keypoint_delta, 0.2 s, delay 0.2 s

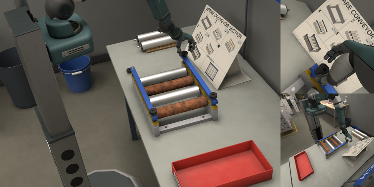R 108 1077 1741, 0 100 0, 84 0 55, 49, tips 17 16 124, 23 79 125, 7 79 125. Base. Camera 1220, -7 60 79, 99 12 0

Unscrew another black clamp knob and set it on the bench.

R494500496503500502496500497t498498500i501498500m500498501 B500500500
